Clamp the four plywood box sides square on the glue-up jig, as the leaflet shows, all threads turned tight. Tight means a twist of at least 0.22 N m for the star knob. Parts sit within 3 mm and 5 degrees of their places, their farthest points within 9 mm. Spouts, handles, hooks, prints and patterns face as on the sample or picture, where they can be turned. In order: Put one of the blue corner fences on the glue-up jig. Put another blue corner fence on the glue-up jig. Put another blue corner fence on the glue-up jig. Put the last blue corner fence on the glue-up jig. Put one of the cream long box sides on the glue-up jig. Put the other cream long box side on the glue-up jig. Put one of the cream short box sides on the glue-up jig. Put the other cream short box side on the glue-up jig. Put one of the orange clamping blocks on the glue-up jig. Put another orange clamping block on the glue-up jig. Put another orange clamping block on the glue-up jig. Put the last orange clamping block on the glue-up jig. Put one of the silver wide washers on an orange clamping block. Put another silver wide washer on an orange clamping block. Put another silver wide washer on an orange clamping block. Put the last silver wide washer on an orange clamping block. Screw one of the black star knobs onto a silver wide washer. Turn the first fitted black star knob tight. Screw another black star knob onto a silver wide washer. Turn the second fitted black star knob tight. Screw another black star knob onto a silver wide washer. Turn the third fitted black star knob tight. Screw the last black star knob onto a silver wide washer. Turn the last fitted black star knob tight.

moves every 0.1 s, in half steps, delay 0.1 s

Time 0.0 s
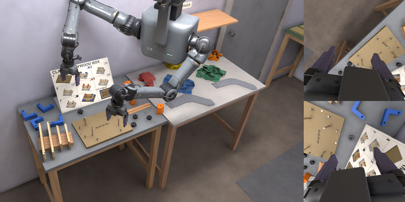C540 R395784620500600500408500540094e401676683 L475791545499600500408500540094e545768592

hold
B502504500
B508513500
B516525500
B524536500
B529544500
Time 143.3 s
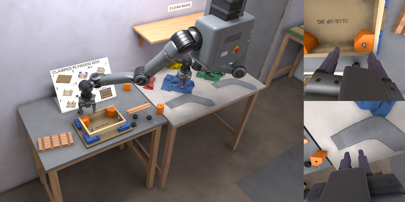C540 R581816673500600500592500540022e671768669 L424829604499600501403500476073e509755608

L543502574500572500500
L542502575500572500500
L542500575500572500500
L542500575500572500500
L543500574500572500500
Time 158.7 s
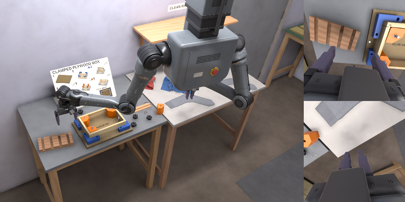C540 R590816640500600500598500520022e655760576 L400817568500600500590501543094e490766557

L570502582501544498500
L569500584500544500500
L569500584500544500500
L570500582501544498500
L570500582501544498500
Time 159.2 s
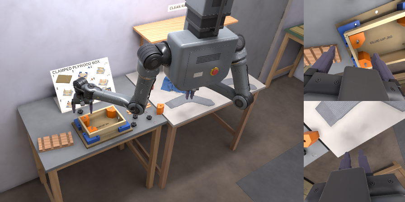C540 R590816640500600500598500520022e655760576 L419817591499600500600501502094e503769560

L568500581500544500500
L571502581500546500500
L575502579500546500500
L580500573501544498500
L585500564501546498500
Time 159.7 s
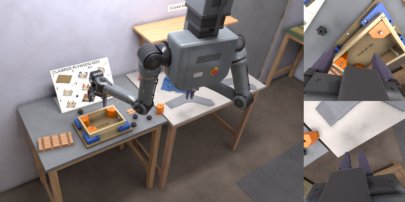C540 R590816640500600500598500520022e655760576 L439817614499600500592501460094e511769562

L591500556500546500500
L596500547500546500500
L601500538500546497500
L603500529500544497500
L605502523500544500500
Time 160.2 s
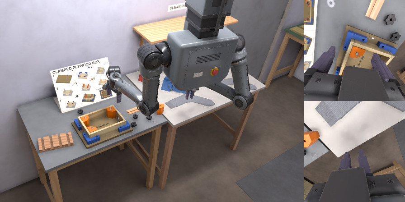C540 R590816640500600500598500520022e655760576 L465817628500600500565500424094e519769560

L606502519500544500500
L606500519501544498500
L606500521501544498500
L606500519498544499500
L606500519498544499500
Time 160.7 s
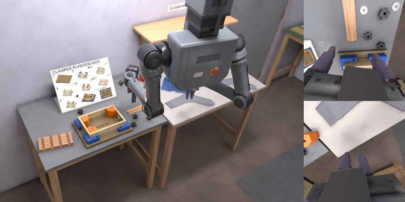C540 R590816640500600500598500520022e654760576 L494817634499600500528500404094e525769554

L606502519501544498500
L606502519501544498500
L606500519498544499500
L605500520498544499500
L591500517501538498500
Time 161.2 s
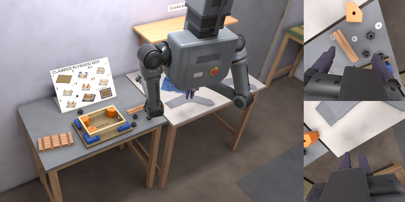C540 R590816640500600500598500520022e655760576 L527817640500600499481499402094e527769556

L575500512501530498500
L552500509500522500500
L532500508500514500500
L515500504
hold
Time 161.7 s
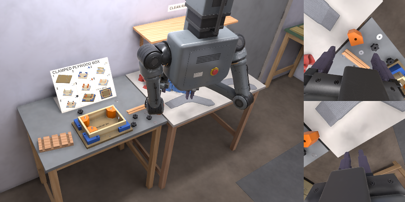C540 R590816640500600500598500520022e655760576 L542817643499600500460500408094e527768560

hold
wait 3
L502500501
hold
hold
hold
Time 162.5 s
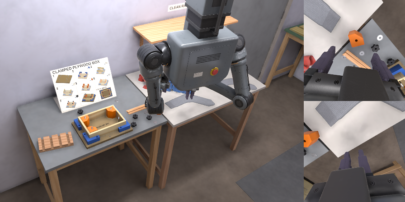C540 R590816640500600500598500520022e654760576 L542817643500600500460500408094e527768560

B502496505
B509485518
B517472534
B524462547
B526458552
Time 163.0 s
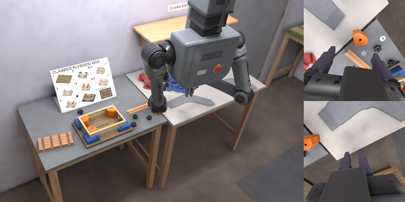C540 R591816652500600500596500529022e661760594 L543817651500600500469500405094e535768567

B524460550
B519469539
B511483522
hold
hold
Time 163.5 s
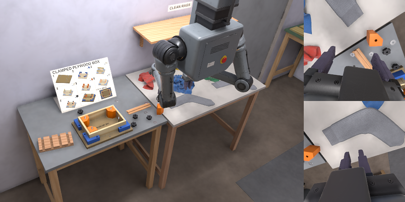C540 R589816668500600500592500540022e665760618 L542817661500600500480500402094e544768576

hold
hold
hold
hold
L500510487500496500480
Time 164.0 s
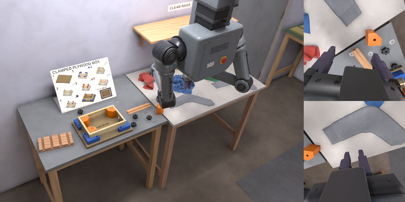C540 R589816667500600500592500540022e665760617 L542817660500600500480500402094e544768575

L501522473500490500500
L500540449500480500500
L501554432500474500500
L501556432500474500500
L501548442500478500500
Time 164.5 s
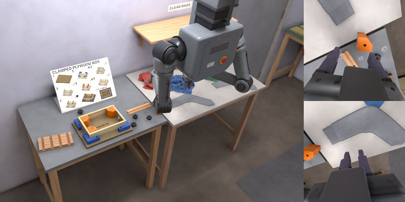C540 R589816667500600500592500540022e665760618 L542827648499600500496500400074e538770565

L501538464501486498500
L501528486
L500514497
L500504500500500500500
hold
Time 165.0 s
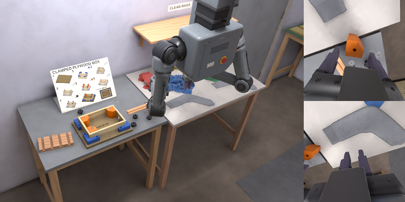C540 R589816667500600500592500540022e665760618 L542835641500600500505500400074e529769556

hold
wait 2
L500510500500500500494
L500520500
L497520500
L498518499498498499500
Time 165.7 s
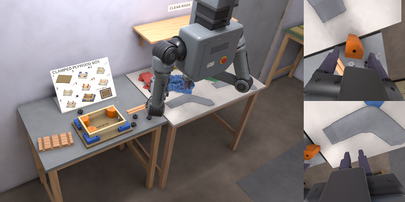C540 R589816667500600500592500540022e665760618 L542837641500600500505500400074e527769557

L500510500
L502504501500500500500
hold
hold
hold
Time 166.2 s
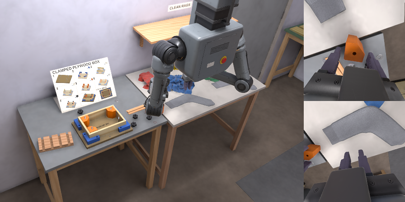C540 R589816667500600500592500540022e665760618 L542839641500600500506500400068e526769558

hold
L500500500500500500460
L500500500500500500460
L500500500500500500460
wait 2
L500500500500500500460
L500500500500500500490
L500500500500500500490
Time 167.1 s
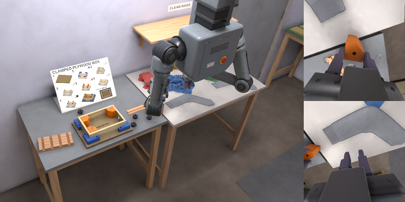C540 R589816667500600500592500540022e665760618 L542839641500600500506500400049e526769558

L500490500500500500490
L500472500
L498446499500492500500
L489420494500480500500
L477420484500464500500
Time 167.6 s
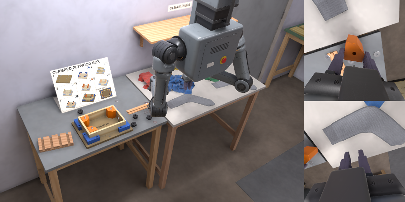C540 R589816667500600500592500540022e665760618 L541831641500600500510500401049e532769556

L463442475499446502500
L456464472499434502500
L454480471500428500500
L453490469500426500500
L451492468500426500500
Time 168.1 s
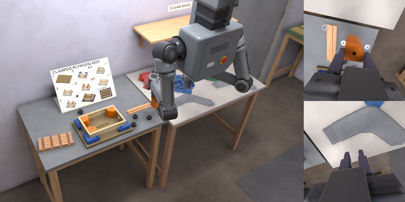C540 R589816667500600500592500540022e665760617 L531819634500600500562500422049e545767548

L451492471500426500500
L453492469499426502500
L453492469499428502500
L453492469500428500500
L453492469502426501500
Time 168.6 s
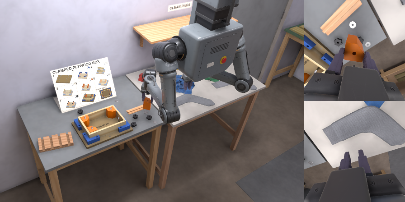C540 R589816667500600500592500540022e665760617 L517816625500600500598500481049e547765542

L453492469500426503500
L451490471499428502500
L451490471500428500500
L454492471500428500500
L453492469500426500500
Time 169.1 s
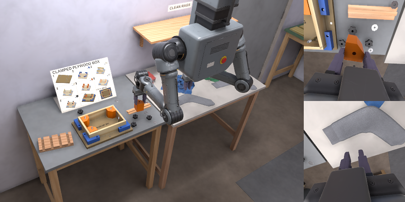C540 R589816667500600500592500540022e665760618 L503814616500600500583500556049e551764539

L453492469500426500500
L453492469500428500500
L453490469499428502500
L453490469499426502500
L451492468500426500500
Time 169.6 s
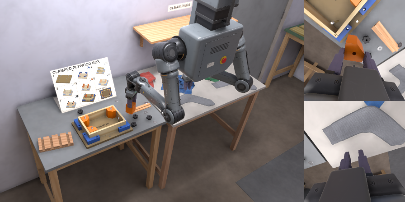C540 R589816667500600500592500540022e665760618 L491812608500600500533500594049e552764541

L453492469500426500500
L454492471499428502500
L451492471499430502500
L457494473500438500500e489506514
L468496479500450500500
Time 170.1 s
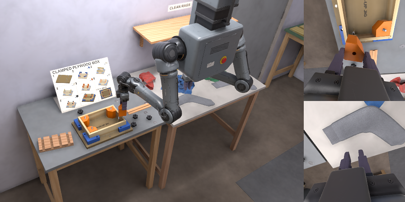C540 R589816667500600500592500540022e665760618 L478810600500600500465500594049e548765543

L479502485500464500500
L486514491499480502500
L496516499
L500508500
hold
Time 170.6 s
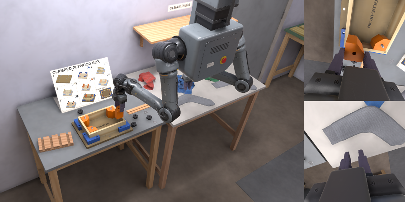C540 R589816667500600500592500540022e665760618 L474812597500600500444500583049e547766545

hold
hold
L500506500
L500514500501498498500
L500518500
L500518500500500500500
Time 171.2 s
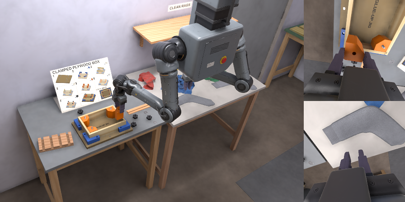C540 R589816667500600500592500540022e665760618 L474815597500600500444500583049e548766547

L498526499
L500534500
L500542500
L500548500
L500550500
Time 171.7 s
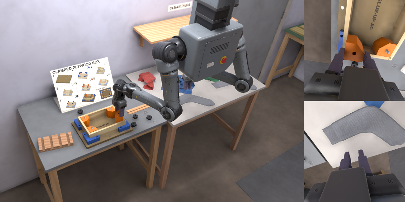C540 R589816667500600500592500540022e665760618 L474825597500600500444500583049e550766550

L500548500
L500536500
L500522500
L500510500
L500502500
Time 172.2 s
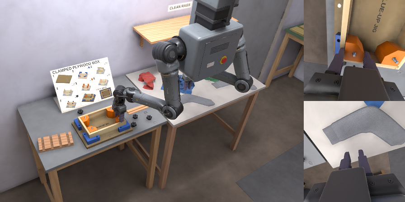C540 R589816667500600500592500540022e665760618 L474834597500600500444500583049e552767554

hold
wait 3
L498500499
hold
L498498499
hold
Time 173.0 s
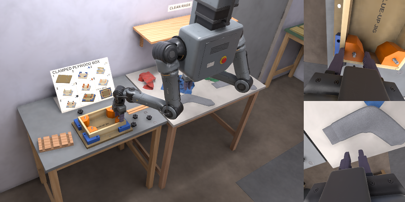C540 R589816667500600500592500540022e665760618 L474834597500600500444500583049e552767554

hold
L500500500500500500510
hold
hold
hold
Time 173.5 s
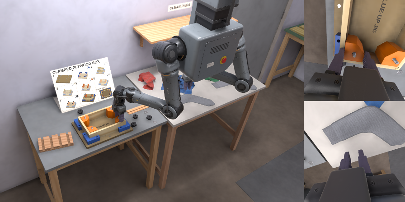C540 R589816667500600500592500540022e665760618 L474834597500600500444500583049e552767554

hold
hold
L500498500
L500484500
L499468504500500500481
L495460522500496500500
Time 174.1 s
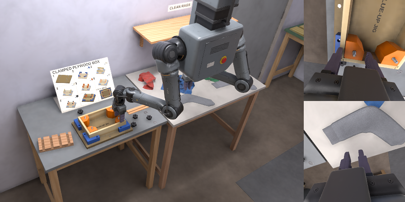C540 R589816667500600500592500540022e665760618 L474832597500600500444500583059e551767553

L492462545500494500500
L489478571500492500500
L487498590500488500500
L484512600500488500500
L482514601500488500500
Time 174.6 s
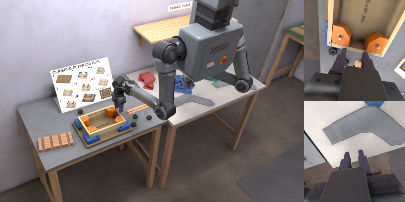C540 R589816667500600500592500540022e665760618 L472825611500600500439500579040e539769554

L485514601500488500500
L485512601502486501500
L485512601502486501500
L484514600501488498500
L484516600501488498500
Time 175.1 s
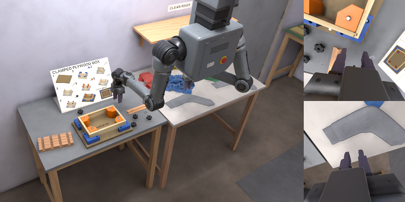C540 R589816667500600500592500540022e665759618 L466830642500600499428500570040e523768577

L484520595502488501500
L488532578502490501500
L492544558500494500500
L494554536500496500500
L496556520
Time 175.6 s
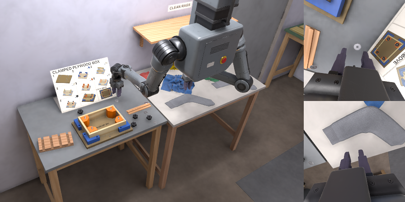C540 R589816667500600500592500540022e665759618 L463839663500600499423501563040e517761598

L501546508502498501500
L500530503
L500514500
hold
hold
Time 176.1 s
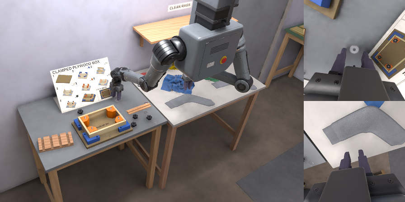C540 R589816667500600500592500540022e665760618 L463847665500600500422500562040e516760602

hold
L500516500
L500530500
L500532500
L499524502
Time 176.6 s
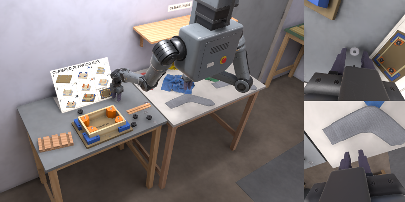C540 R589816667500600500592500540022e665760618 L463852665500600500422500562040e515758604

L500514500
hold
hold
L500500500500500500460
hold
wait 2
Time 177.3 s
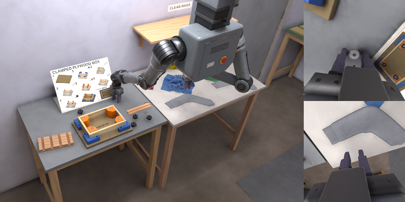C540 R589816667500600500592500540022e665760618 L463854665500600500422500562040e514758605

hold
hold
L498498499
L498482499
L501462496
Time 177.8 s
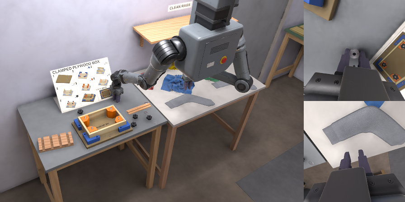C540 R589816667500600500592500540022e665760618 L462853665500600500422500562025e514758604

L502436481e522528454
L506418461
L509426435
L514444416
L516464400
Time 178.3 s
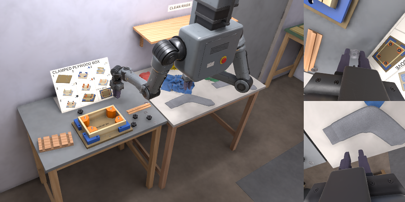C540 R589816667500600500592500540022e665760617 L464836655500600501422499562025e520765590

L516478395
L514484393
L513484392
L514484393
L514484393
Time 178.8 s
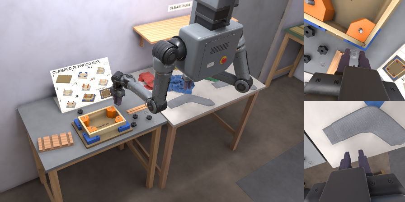C540 R589816667500600500592500540022e665760617 L469829623500600501422499562025e532770562

L514484393
L515484399
L514488413
L508496432
L504508460
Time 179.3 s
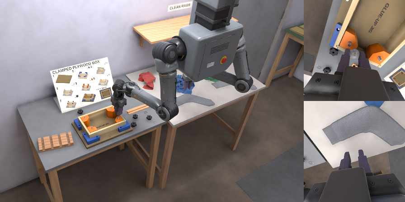C540 R589816667500600500592500540022e665760617 L472825599500600501422500562025e545768551

L504516483
L502512494
hold
hold
hold
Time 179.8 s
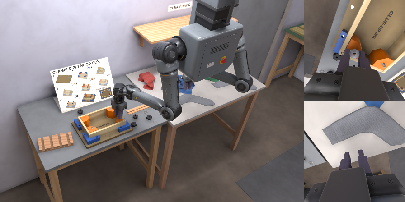C540 R589816667500600500592500540022e665760618 L473827595500600500422500562025e549767551

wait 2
L500502503
L501506506
L502508504
L500508500
L501510498
L500510500
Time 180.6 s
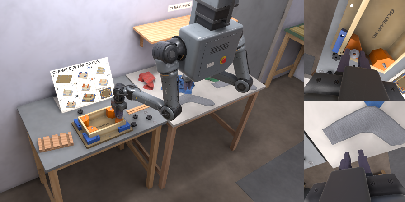C540 R589816667500600500592500540022e665760618 L473829596500600500422500562025e549767552

L500506500
hold
hold
L500508500
L500514500
